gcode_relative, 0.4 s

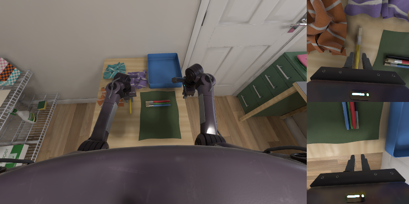R 530 -218 841, 0 0 -100, 100 1 0, 19. L 530 139 800, 0 0 -100, 8 -100 0, 26. Base. Camera 122 -3 1500, 49 -2 -87, -4 -100 0

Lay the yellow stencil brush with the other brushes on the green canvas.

T1 G91 G1 X0.0 Y0.3 Z0.1
T2 G91 G1 X0.2 Y0.8 Z-20.0
